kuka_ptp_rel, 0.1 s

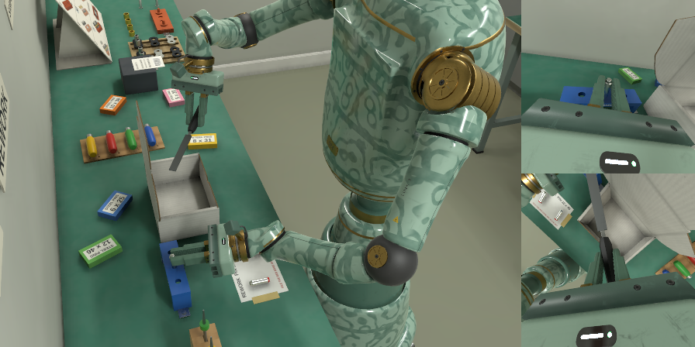R joints 49 36 -44 115 105 -122 -139, 441 -143 241, 17 27 -95, 86 -52 0, 18. L joints 36 31 -80 84 -43 -57 -51, 545 128 88, 97 -19 -15, -19 -98 0, 13. Torso joints 430. Base. Camera 616 898 984, -24 -72 -65, -96 29 3

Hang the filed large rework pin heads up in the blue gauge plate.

R: GRIP(0.0)
L: PTP_REL {A1 -0.04, A2 -0.31, A3 -0.08, A4 -0.73, A5 -0.48, A6 0.16, A7 0.51}
L: GRIP(0.0)
